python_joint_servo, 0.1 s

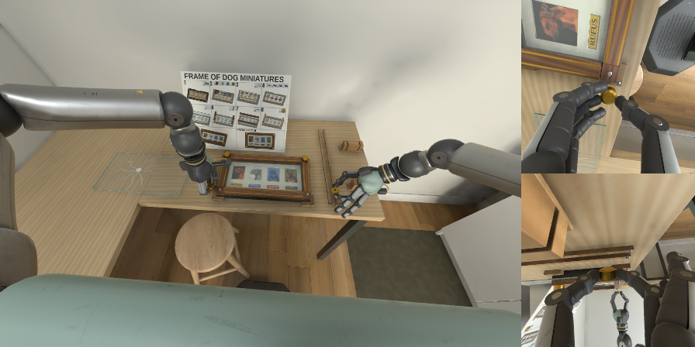R joints 80 65 -107 95 -40 31 -54, 500 -243 44, 1 70 -72, -100 2 1, 21, tips 0 -21 144, 23 87 140, 0 18 146, -23 86 141. L joints 96 44 -111 113 -72 -4 165, 474 212 69, 3 0 -100, -99 -11 -3, 18, tips 0 19 145, 23 -10 146, 0 -17 146, -23 -9 146. Torso joints 710. Base. Head 4 54. Camera 128 4 647, 58 4 -82, 7 -100 0
right.servo_j([1.395, 1.130, -1.860, 1.658, -0.706, 0.545, -0.937])
right.gripper.move(0.021)
right.move_thumb(0.000, -0.021, 0.144)
right.move_index(0.023, 0.087, 0.140)
right.move_middle(0.000, 0.018, 0.146)
right.move_ring(-0.023, 0.086, 0.141)
left.servo_j([1.683, 0.761, -1.935, 1.980, -1.262, -0.068, 2.875])
left.gripper.move(0.018)
left.move_thumb(0.000, 0.019, 0.145)
left.move_index(0.023, -0.010, 0.146)
left.move_middle(0.000, -0.017, 0.146)
left.move_ring(-0.023, -0.009, 0.146)
torso.move(0.710)
base.move(0.000, 0.000, 0.000)
head.move(0.070, 0.951)

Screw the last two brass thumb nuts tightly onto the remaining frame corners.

right.servo_j([1.399, 1.133, -1.858, 1.662, -0.713, 0.546, -0.936])
right.gripper.move(0.006)
right.move_thumb(0.000, -0.017, 0.143)
right.move_index(0.023, 0.085, 0.142)
right.move_middle(0.000, 0.012, 0.144)
right.move_ring(-0.023, 0.084, 0.142)
left.gripper.move(0.003)
left.move_thumb(0.000, 0.014, 0.143)
left.move_index(0.023, -0.008, 0.145)
left.move_middle(0.000, -0.009, 0.144)
left.move_ring(-0.023, -0.010, 0.145)
head.move(0.068, 0.950)
